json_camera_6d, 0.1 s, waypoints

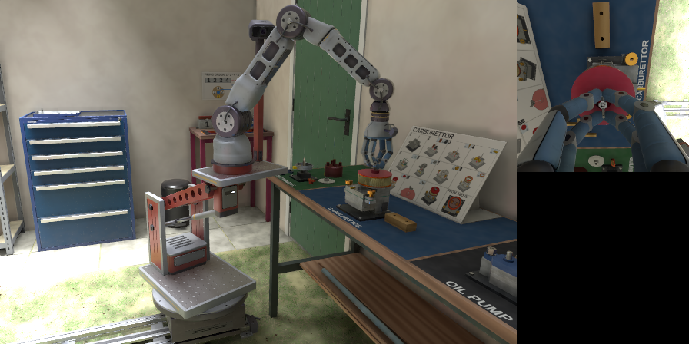R 407 -28 1334, -1 97 25, -94 8 -34, 0, tips 19 -8 146, 18 6 146, -18 8 146, -18 -6 146. Base. Camera 473, 1 -97 -25
{"arm": {"position": [0.407, -0.028, 1.334], "rotation": [0.350, 0.234, -0.907, -0.937, 0.080, -0.340], "gripper": 0.000, "thumb": [0.019, -0.008, 0.146], "index": [0.018, 0.006, 0.146], "middle": [-0.018, 0.008, 0.146], "ring": [-0.018, -0.006, 0.146]}, "base": [0.000, 0.000, 0.000]}

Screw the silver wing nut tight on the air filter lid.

{"arm": {"position": [0.407, -0.030, 1.334], "rotation": [-0.149, 0.243, -0.959, -0.989, -0.044, 0.142], "gripper": 0.000, "thumb": [0.019, -0.009, 0.146], "index": [0.018, 0.007, 0.146], "middle": [-0.018, 0.009, 0.146], "ring": [-0.018, -0.007, 0.146]}, "base": [0.000, 0.000, 0.000]}
